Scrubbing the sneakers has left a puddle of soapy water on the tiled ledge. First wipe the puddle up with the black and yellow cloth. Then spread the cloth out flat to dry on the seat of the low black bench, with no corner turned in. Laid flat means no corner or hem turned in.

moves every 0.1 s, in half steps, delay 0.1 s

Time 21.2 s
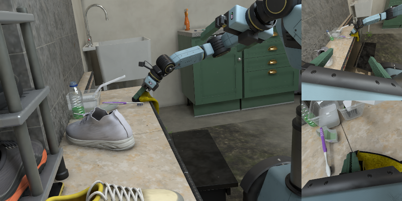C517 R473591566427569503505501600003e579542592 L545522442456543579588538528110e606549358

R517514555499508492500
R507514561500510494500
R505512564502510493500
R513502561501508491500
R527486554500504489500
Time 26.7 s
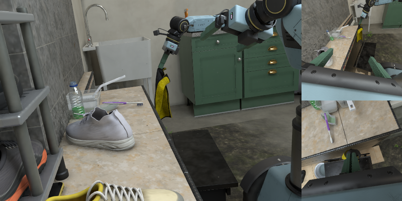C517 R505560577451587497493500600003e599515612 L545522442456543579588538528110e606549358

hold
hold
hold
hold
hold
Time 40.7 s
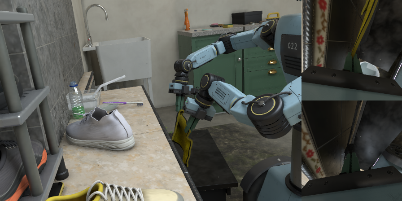C517 R522612561481594471582532547003e597542611 L524612500453587511588547509003e572571423

hold
hold
hold
hold
hold
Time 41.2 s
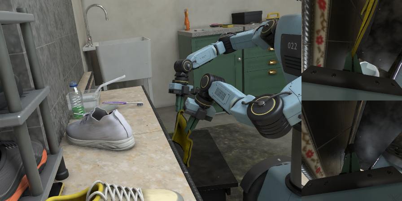C517 R522613561481594471582532547003e597542611 L524612500453587511588547509003e572571423

hold
hold
hold
R501500502499504498500
R501500502495522493500
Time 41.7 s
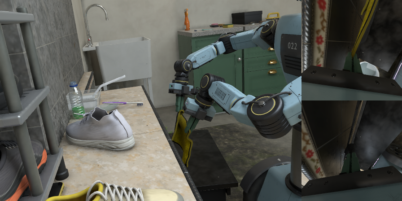C517 R522613561481594471582531547003e597542611 L524612500453587511588547509003e572571423

R501500502491544486500
R500500500486566479500
R500500500485580476500
R500500500483586474500
R500500500482588472500
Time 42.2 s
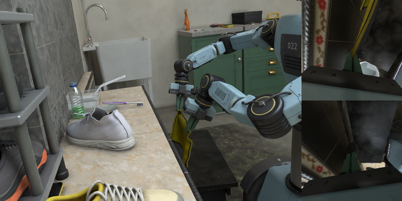C517 R522612561480594472598519495003e597542611 L524612500453587511588547509003e572571423

R500500500483582474500
R500500500484570478500
R500500500491542486500
R500500500496516495500
hold
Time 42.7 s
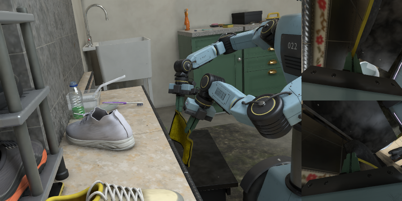C517 R522613561481594471581498441003e597543610 L524612500453587511588547509003e572571423

hold
hold
hold
hold
hold
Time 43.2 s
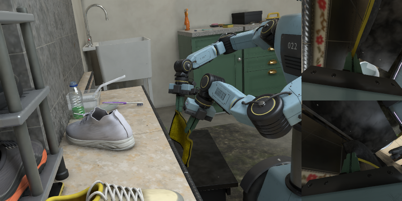C517 R523613561481594471580498440003e597543611 L524612500453587511588547509003e572571423

hold
hold
hold
hold
hold
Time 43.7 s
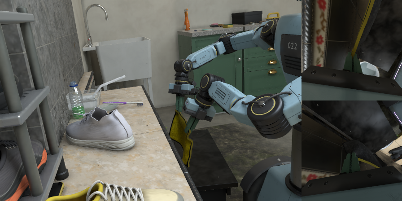C517 R522613561481594471580498440003e597543611 L524612500453587511588547509003e572571423

hold
hold
hold
hold
hold
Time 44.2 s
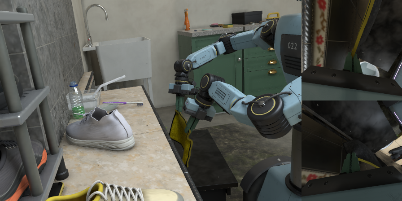C517 R522613561481594471580498440003e597543611 L524612500453587511588547509003e572571423

hold
R496516501 L496516499498500505500e497494497
R490536501 L491534499496498512500e493488498
R485552501 L487548498495498517500e492486501
R485558501 L487556500494498519500e493486509
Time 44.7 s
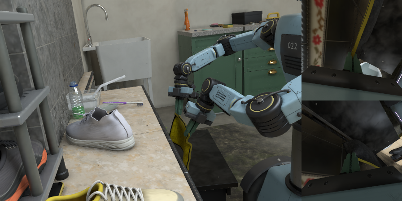C517 R521618561481594471580498441003e596544610 L523617500448585509585552508003e572570423

R503564501 L500560500495498517500e494488513
R520564502 L517564500496498512500e496492514
R537558502 L534560499e498494513
R545556501 L547558501499500503500e505506509
R547552503 L551554499e509514507
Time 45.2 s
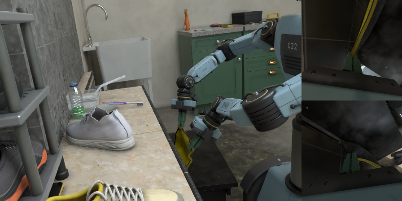C517 R526634562481594471580498441003e596550608 L526633500438578505579561507003e570568426

R547552503 L551552501e508510512
R545548501 L547548501e509512514
R543546502 L543546502
R541542503 L540546501
R539540501 L540542501
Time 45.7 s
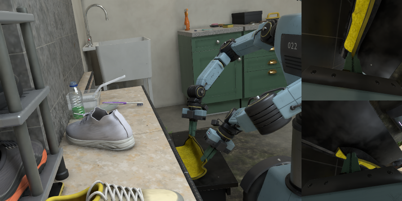C517 R538647562481594471580498441003e600551609 L539647501438578506579561507003e573572429

R539540501 L538540499
R537540502502502499500 L538538499
R532534501 L534536501e515516512
R528528501 L528530501e509508514
R515516501500500500500 L517516500e503502509
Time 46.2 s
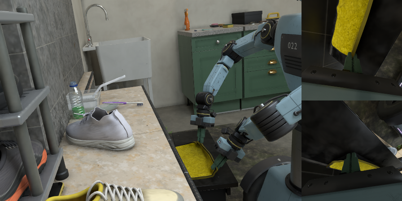C517 R548657562481594472580498440003e602554609 L549657501438578506578562507003e578578431

hold
R500500500
hold
hold
hold
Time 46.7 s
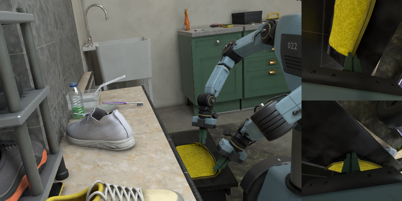C517 R549658562481594472580498440003e603554609 L550658501438578506579561507003e579578432

R500498500500500500514 L499498498500500500515
R500496500500500500517 L499496498500500500517
R503496501 L503496501
R504496501500500500508 L507496502500500500509
R509494501 L509494501
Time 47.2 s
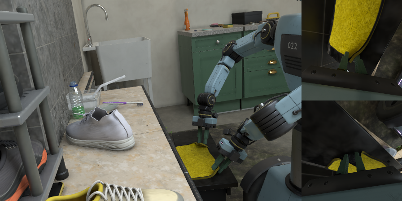C517 R549657562481594472580498440026e603554610 L550657501438578506579561507026e578578432

R511490500 L513492500
R510482503 L519486500
R507470508 L530478500
R506452513 L538464499
R504438518500500500506 L544450498500500500505
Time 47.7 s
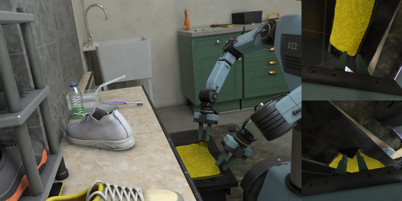C517 R552652564481594472580498440028e604549611 L556653501438578506579561507028e578578431

R498424518 L535430492
R491416518500500500505 L521414486498500501510
R489414517 L511406483
R488420515 L509410482498500501512e463440492
R491436510 L508428487e468442500
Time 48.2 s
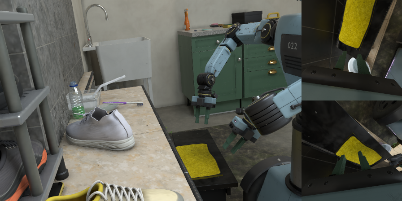C517 R550631568480594472580499440038e609533615 L563632498438578506579561507039e573571427

R494458508 L506450492
R497480503 L502474495
R498494501500498500503 L499492498
hold
hold
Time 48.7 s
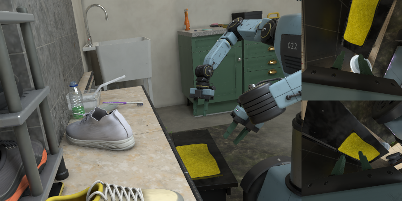C517 R549623570481594472580499441041e611526615 L564623496438578505579562507040e568563426

hold
hold
R498516494 L487514506
R494536487 L474530511
R490560478 L457550517
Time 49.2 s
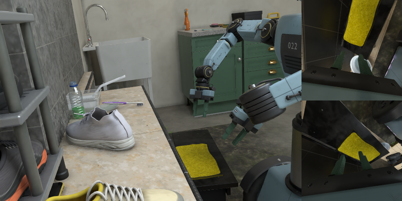C517 R548625569481594472581499441041e610528615 L562625497438578505578562507040e568563426

R487578469 L445564524502500499500
R486588465500502500500 L437574526
R486590465 L438578528
R488586470e472572476 L443576526500500500500
R490576478500500500500 L452572521
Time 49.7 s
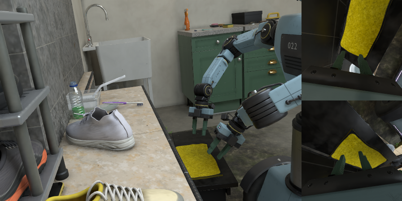C517 R545647560481594471580498440041e604547612 L547643503438578505579562507040e572568431

R494560487 L472562510
R500548494 L489550504
R500538500 L499540503
R500530500 L501532502
R500518500 L500522500
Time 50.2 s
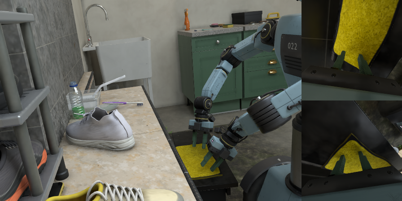C517 R544661558481594471580498441041e600559607 L542656506438578505578562507038e578575438

R501514502500500500497
R501514502499500498500 L499520498
hold
hold
hold
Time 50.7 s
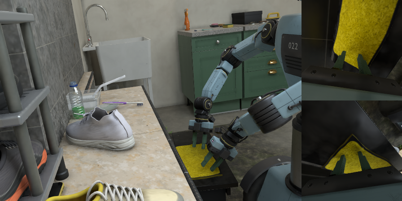C517 R544661558480594471580499440039e600560606 L542657506438578505578562506036e578575438

R506510500 L503514497
R509508501 L506508498
R515508501 L514508497
R522508503 L520508497
R525508504501500497503 L522510497
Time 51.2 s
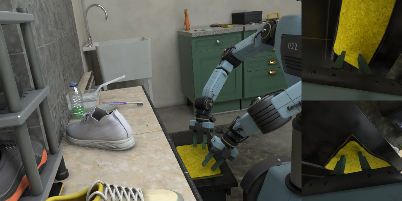C517 R545661558480594471580499440038e600559607 L543656506438578505578562507038e578576438

R525508504 L520508497
R520506504 L518508496
R518502502501500497497 L514504497
R511490502 L509490497
R506474500 L506474498
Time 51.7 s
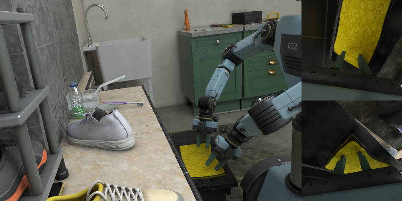C517 R549660558480594472580499440038e602558608 L547656506438578506578562507039e578576437

R503450501 L502450499
R504432499 L504434501
R508420499 L508420499
R512414498500500500503 L511414500
R515414499 L513414500
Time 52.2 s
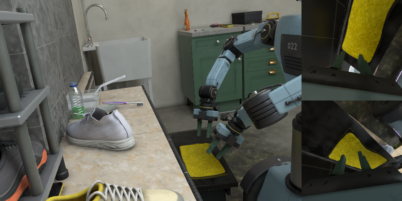C517 R551644558481594472580499440038e604547612 L549640505438578506579561507040e573570434

R513420500 L510420499
R509440501 L508438499
R506458500 L507458502
R504480499 L503480501
hold
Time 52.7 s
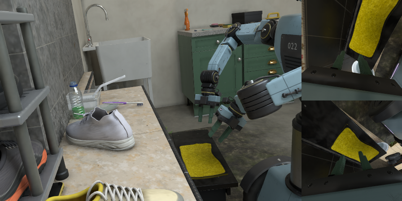C517 R553628558481594472580499440041e609533615 L551623505438579505579561507040e568561431

hold
hold
R500500500
hold
hold
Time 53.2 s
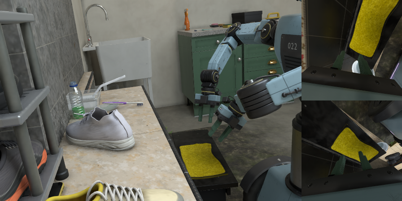C517 R553627558481594472580498440041e609532615 L551623505438578505579561507040e568561432

hold
hold
hold
hold
hold
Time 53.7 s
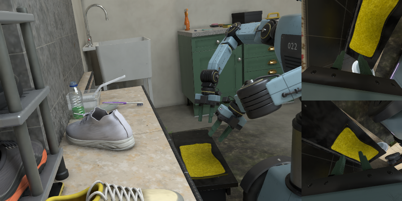C517 R553627558481594472580498440041e609532615 L551623505438578505579561507040e568561432

hold
hold
hold
hold
hold
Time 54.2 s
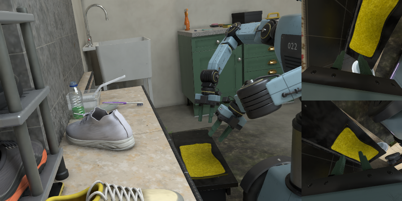C517 R553627558481594472580498440041e609532615 L551623505438578505579561507040e568561432

done
